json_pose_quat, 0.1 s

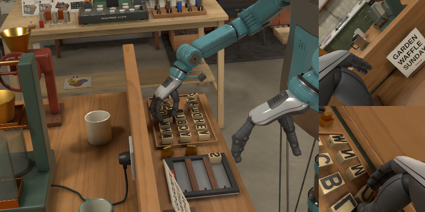R 413 -404 33, 0 -1 -100, 98 19 0, 39, tips 15 20 124, 21 74 125, 4 75 125. L 416 341 312, 0 0 -100, -97 26 0, 96, tips 15 12 123, 21 -106 124, 4 -106 125. Base. Camera 834 1122 853, -23 -87 -44, -96 28 -5
{"right": {"position": [0.413, -0.404, 0.033], "rotation": [0.002, 0.635, 0.772, -0.002], "gripper": 0.039, "thumb": [0.015, 0.020, 0.124], "index": [0.021, 0.074, 0.125], "middle": [0.004, 0.075, 0.125]}, "left": {"position": [0.416, 0.341, 0.312], "rotation": [0.001, -0.609, 0.793, 0.000], "gripper": 0.096, "thumb": [0.015, 0.012, 0.123], "index": [0.021, -0.106, 0.124], "middle": [0.004, -0.106, 0.125]}, "base": [0.000, 0.000, 0.000]}

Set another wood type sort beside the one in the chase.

{"right": {"gripper": 0.038, "thumb": [0.015, 0.022, 0.125], "index": [0.021, 0.072, 0.125], "middle": [0.004, 0.072, 0.125]}}
